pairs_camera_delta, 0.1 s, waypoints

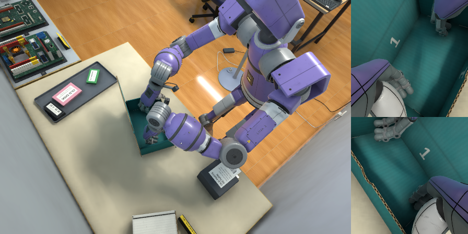R -98 -61 1084, 13 20 97, -75 66 -4, 86, tips 16 -6 124, 21 98 126, 3 93 127, -12 101 121. L -59 90 983, 45 50 74, 88 -13 -45, 67, tips 17 4 124, 21 -77 125, 4 -79 125, -13 -75 122. Base. Camera 960, 10 -49 -87

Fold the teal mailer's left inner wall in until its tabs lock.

R: position x=-6 y=-9 z=+4 rotation rx=+0.1 ry=+0.8 rz=+0.9 grip=-1 thumb thumb_x=-1 thumb_y=+1 thumb_z=-1 index index_x=+0 index_y=+0 index_z=+0 middle middle_x=+0 middle_y=+3 middle_z=-1 ring ring_x=-2 ring_y=-2 ring_z=+0 | L: position x=-1 y=+6 z=+9 rotation rx=+0.4 ry=-1.0 rz=+1.9 grip=-16 thumb thumb_x=-2 thumb_y=-23 thumb_z=+0 index index_x=+0 index_y=+0 index_z=+0 middle middle_x=+0 middle_y=+0 middle_z=+0 ring ring_x=+0 ring_y=+1 ring_z=+0 | base forward=+0 left=+0 turn_left=+0.0
